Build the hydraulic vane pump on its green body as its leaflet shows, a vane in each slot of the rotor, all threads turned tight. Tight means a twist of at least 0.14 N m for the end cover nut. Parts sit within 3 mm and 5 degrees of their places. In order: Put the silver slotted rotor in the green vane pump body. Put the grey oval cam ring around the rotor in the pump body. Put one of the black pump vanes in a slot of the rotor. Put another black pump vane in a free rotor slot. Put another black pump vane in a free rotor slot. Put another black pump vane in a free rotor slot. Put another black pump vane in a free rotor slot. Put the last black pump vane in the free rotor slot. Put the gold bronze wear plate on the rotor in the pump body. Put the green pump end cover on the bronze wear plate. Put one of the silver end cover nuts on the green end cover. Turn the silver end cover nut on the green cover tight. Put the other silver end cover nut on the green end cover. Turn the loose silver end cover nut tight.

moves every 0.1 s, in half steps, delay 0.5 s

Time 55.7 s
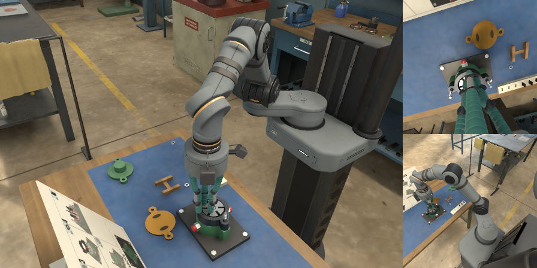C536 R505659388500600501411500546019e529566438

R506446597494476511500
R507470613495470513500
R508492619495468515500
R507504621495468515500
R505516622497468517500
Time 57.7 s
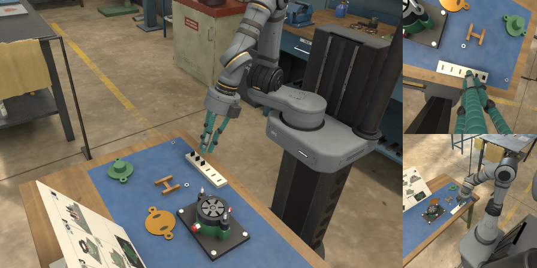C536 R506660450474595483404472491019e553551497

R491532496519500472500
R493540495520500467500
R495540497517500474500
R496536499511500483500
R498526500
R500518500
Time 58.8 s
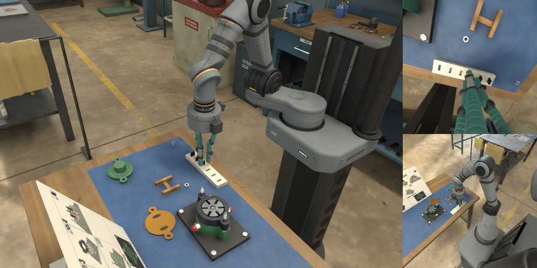C536 R504672449501600500401501489019e533556478

R500500500
hold
hold
hold
hold
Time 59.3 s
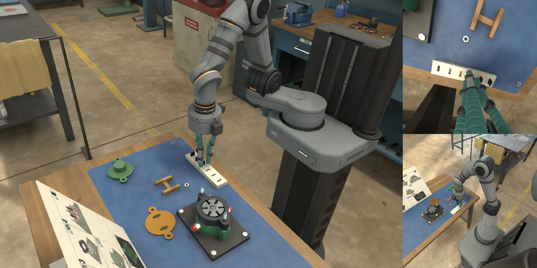C536 R504672450500600500401500489019e534556478

hold
hold
R500498500
R500490500
R500476498
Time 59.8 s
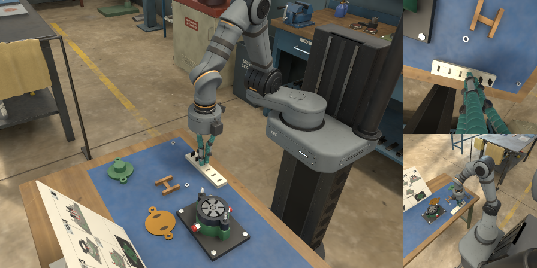C536 R504672449500600500401500489008e534556478

R501456485495504503500
R504440469487508507500
R510434441476516511500
R515434413468522515500
R519442394468526513500
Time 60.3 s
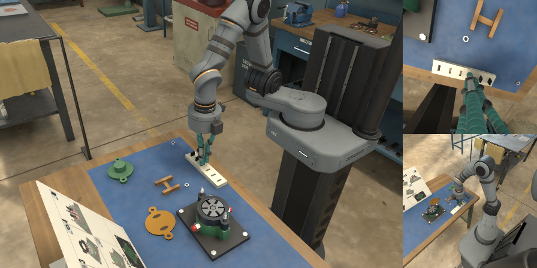C536 R504670449500600500401500489007e535556479

R520454388471528506500
R521466385481528498500
R523472385494528491500
R524482387509528484500
R523492393519528482500
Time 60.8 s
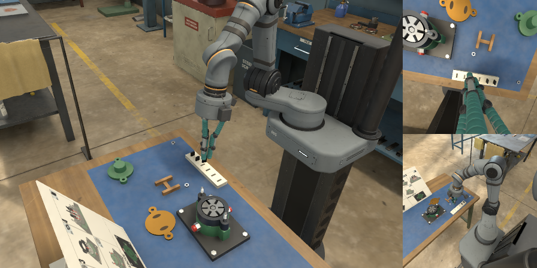C536 R507653432487597480401488506007e546551486

R520504410525524481500e464534366
R516514429527520482500
R511524453520514488500
R506530468513508493500
R503526487507504496500
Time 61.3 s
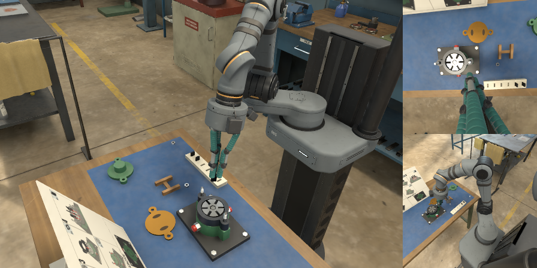C536 R513647402491598483405497533007e542553465

R502516498
R498508500
hold
hold
hold
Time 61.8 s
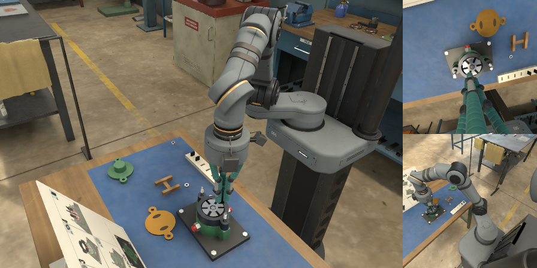C536 R516652389500600501410500543007e536561441

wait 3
R500500500500498500500
R502502500500496500500
R502506500
R502508500
R500510500
R500510500
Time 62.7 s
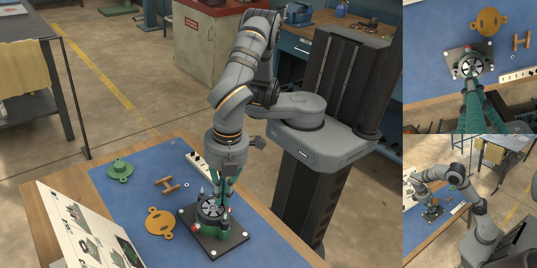C536 R516653389500600501410500543007e536561441

R500510500
R500508500
R500508500
R500510500
R500510500
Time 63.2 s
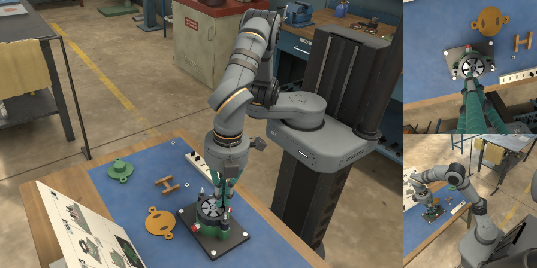C536 R516655389500600501409500542007e536562441

R500510500
hold
R500502502
hold
hold
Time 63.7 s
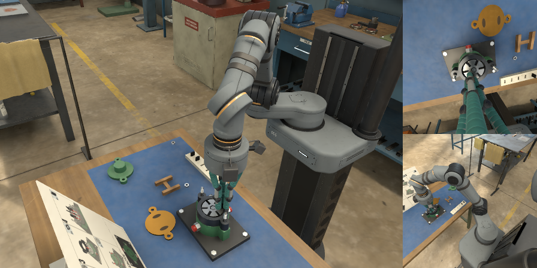C536 R516658389500600501409500542007e535563440

R500500500500500500512
hold
hold
hold
R500498500
